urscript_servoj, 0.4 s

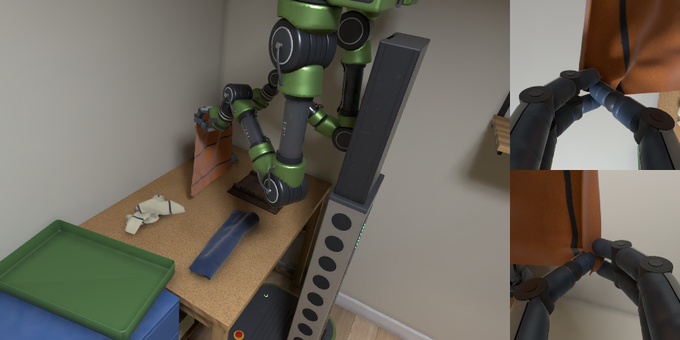R joints -5 -18 140 1 -95 -3, 488 -178 410, 91 13 -39, 38 5 92, 0, tips 0 -7 146, 12 6 148, -12 7 147. L joints -29 -12 135 -8 -97 14, 488 57 410, 90 -19 -39, -38 8 -92, 0, tips 0 4 145, 12 -5 148, -12 0 144. Torso joints 838. Base. Camera -218 998 939, 37 -77 -52, -86 -50 13
servoj([-0.0796, -0.3136, 2.4457, 0.0259, -1.6548, -0.0495]) # right
rq_move(255) # right
set_thumb([0.000, -0.007, 0.146]) # right
set_index([0.012, 0.006, 0.148]) # right
set_middle([-0.012, 0.007, 0.147]) # right
servoj([-0.5011, -0.2116, 2.3633, -0.1340, -1.6929, 0.2478]) # left
rq_move(255) # left
set_thumb([0.000, 0.004, 0.145]) # left
set_index([0.012, -0.005, 0.148]) # left
set_middle([-0.012, 0.000, 0.144]) # left
set_torso([0.838])
set_base([0.000, 0.000, 0.0000])

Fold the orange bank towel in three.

servoj([-0.0703, -0.4441, 2.4983, 0.0325, -1.5310, -0.0602]) # right
set_thumb([0.000, 0.019, 0.131]) # right
set_index([0.012, -0.016, 0.136]) # right
set_middle([-0.012, -0.013, 0.137]) # right
servoj([-0.5828, -0.3115, 2.4117, -0.1813, -1.6095, 0.3260]) # left
set_thumb([0.000, -0.018, 0.132]) # left
set_index([0.012, 0.017, 0.136]) # left
set_middle([-0.012, 0.012, 0.138]) # left
set_base([0.000, 0.000, 0.0002])
